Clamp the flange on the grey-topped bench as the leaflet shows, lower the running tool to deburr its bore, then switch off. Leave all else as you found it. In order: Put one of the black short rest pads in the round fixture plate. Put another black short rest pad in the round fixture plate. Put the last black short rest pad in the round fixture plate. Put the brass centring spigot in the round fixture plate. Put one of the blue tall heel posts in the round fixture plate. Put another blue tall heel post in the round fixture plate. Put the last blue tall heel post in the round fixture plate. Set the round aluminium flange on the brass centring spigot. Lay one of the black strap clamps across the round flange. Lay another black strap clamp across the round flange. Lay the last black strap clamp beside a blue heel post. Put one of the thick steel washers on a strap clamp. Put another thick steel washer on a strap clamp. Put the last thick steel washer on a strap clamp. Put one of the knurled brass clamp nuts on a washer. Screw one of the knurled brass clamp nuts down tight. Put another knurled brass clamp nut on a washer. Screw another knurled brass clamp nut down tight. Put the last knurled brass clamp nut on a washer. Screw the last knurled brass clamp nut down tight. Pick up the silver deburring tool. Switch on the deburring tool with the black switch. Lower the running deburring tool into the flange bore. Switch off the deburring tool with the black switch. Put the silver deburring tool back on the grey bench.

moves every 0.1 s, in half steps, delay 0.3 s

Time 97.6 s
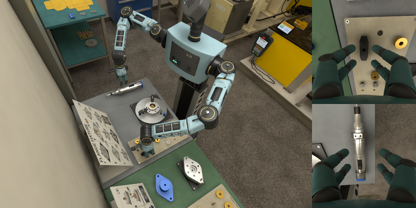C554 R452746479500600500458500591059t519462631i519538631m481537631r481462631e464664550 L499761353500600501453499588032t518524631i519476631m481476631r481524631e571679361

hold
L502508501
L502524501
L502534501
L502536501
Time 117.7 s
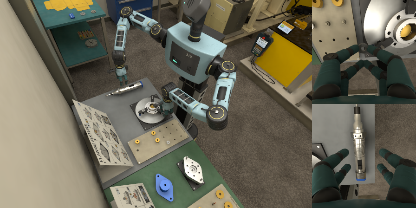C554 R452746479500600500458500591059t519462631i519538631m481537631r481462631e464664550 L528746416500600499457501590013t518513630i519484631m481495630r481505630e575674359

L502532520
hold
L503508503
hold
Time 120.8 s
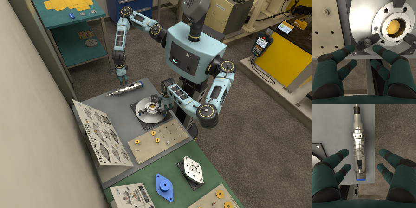C554 R451746479500600500458500591059t519462631i519538631m481537631r481462631e464664550 L528747419500600500455500589033t519524631i519475631m481477631r481523631e575674358

L531498362498522499500
L530502361498522499500
L530514364498524499500e582484498
L528530372499524502500
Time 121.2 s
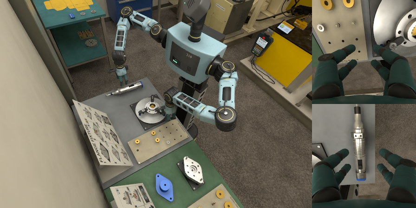C554 R452746479500600500458500591059t519462631i519538631m481537631r481462631e464664550 L532746399500600501465499594032t519524631i519475631m481476631r481524631e594670354

L523558394499522502500
L518584422497520500500
L513594453497518500500
L509592476
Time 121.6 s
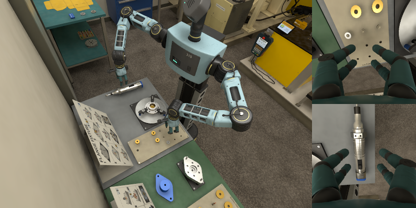C554 R452746479500600500458500591059t519462631i519538631m481537631r481462631e464664550 L536748378500600501477499597032t519524631i519476631m481476631r481524631e606668354

L505576491499508502500
L504560498
L502538501
hold
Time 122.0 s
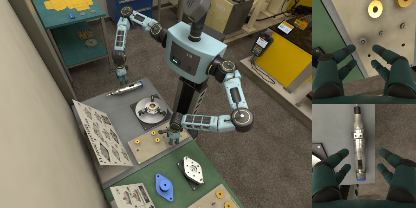C554 R452746479500600500458500591059t519462631i519538631m481537631r481462631e464664550 L538762370500600501485499599032t519524631i519476631m481476631r481524631e605673354

hold
hold
hold
Lt500495500i500505500m500505500r500495500
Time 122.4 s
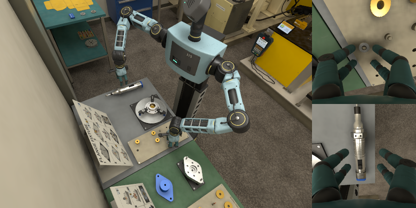C554 R452746479500600500458500591059t519462631i519538631m481537631r481462631e464664550 L538768370500600501487499599032t519524631i519476631m481476631r481524631e603676354

hold
Lm500505500
Lt500495500i500505500m500505500r500495500
Lt500496500i500505500m500505500r500495500
Lt500496500m500505500r500495500
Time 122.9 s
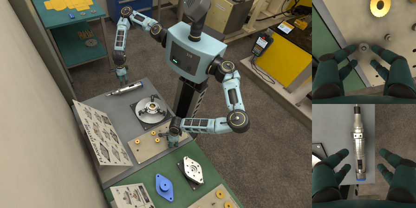C554 R452746479500600500458500591059t519462631i519538631m481537631r481462631e464664550 L538768370500600500487500599025t519520631i519479631m481480631r481521631e603676354

Lt500495500i500505500m500501500r500495500
L502502501t499500500i500499500r500495500
Lt500501500i500499500m500499500r500495500
Lr500495500
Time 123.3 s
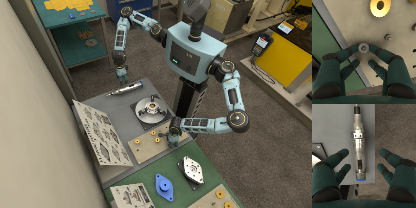C554 R452746479500600500458500591059t519462631i519538631m481537631r481462631e464664549 L538768370500600500487500599017t519516631i519483631m481483631r481516631e603676354

Lr500495500
Lr500495500
Lt500491496i500514495m500515494r500487494
Lt500487495i500520492m500521491r500482491
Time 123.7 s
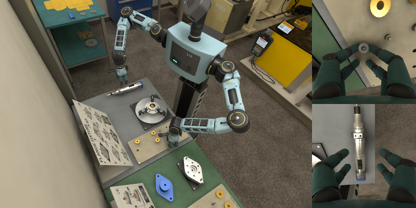C554 R452746479500600500458500591059t519462631i519538631m481537631r481462631e464664549 L538768370500600500487500599019t519517631i519482631m481482631r481511631e603676354

L502492501t500492497i500512496m500514495r500491495
L502476504t500492497
L501448506500496500500t500491497i500512496m500509497r500497498
L500420510500492500500t500490497i500514495m500510496r500494497
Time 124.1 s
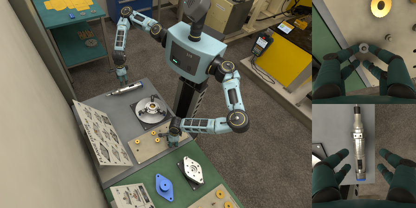C554 R452746479500600500458500591059t519462631i519538631m481537631r481462631e464664549 L538768370500600500487500599014t519515630i519485630m481489629r481500627e603676354

L494402526500490500500t500489496i500516493m500511495r500493496e505462497
L486394551500486500500t500489496i500518492m500512494r500491495e491456495
L476408582500486497500t500488496i500519492m500513494r500490495e465470495
L468436611500484497500t500487495i500520491m500515493r500489494e436482496
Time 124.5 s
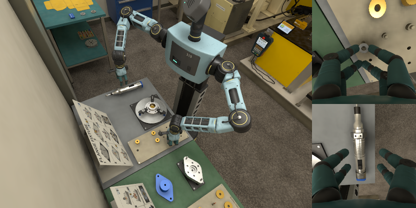C554 R452746479500600500458500591059t519462631i519538631m481537631r481462631e464664550 L538760371500600500484500599014t519514630i519484631m481490629r481502627e606672354

L462464630500484497500i500522490m500516492r500488493
L459484640500484500500t500486494i500523489m500517492r500487493
L458494645500484500500t500485494i500524489m500518491r500486492
L458498647502484501500t500484493i500525488m500519490r500485491
